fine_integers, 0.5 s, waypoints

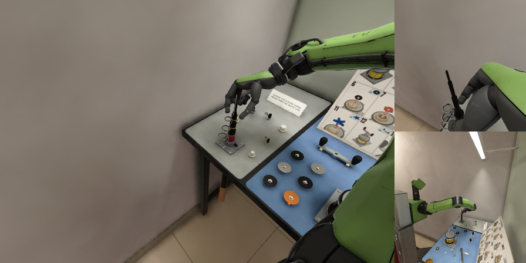R 462 -356 138, -29 61 -74, 90 43 0, 17, tips 15 24 124, 15 70 125, 6 43 74, -10 40 66. Base. Head -27 44. Camera 123 -63 487, 64 -32 -70, -46 -89 -2
46156,-35624,13778,-13158,-20860,-5112,1722,1513,2435,12426,1499,6985,12508,648,4329,7409,-989,4023,6558,0,0,0,-4788,7662

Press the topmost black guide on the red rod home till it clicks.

46147,-35633,13783,-13178,-20863,-5108,723,1524,3166,12427,1512,6268,12516,643,4342,7434,-987,4022,6568,-3,0,-3,-4786,7658
